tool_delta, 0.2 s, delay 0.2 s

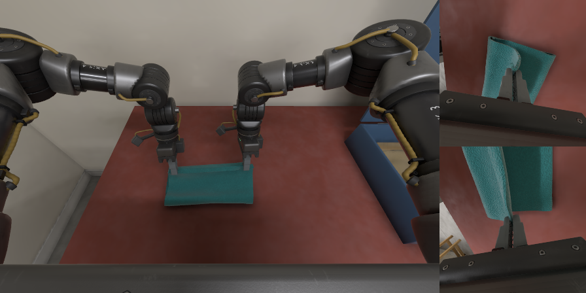R 90 504 310, 3 94 -34, -6 34 94, 4. L -153 504 293, 3 94 -34, -7 34 94, 4. Base. Head 0 52. Camera 578, 0 79 62, 100 0 0

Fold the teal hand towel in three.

R508511509513500500497 L506508510513500500497 B500500500
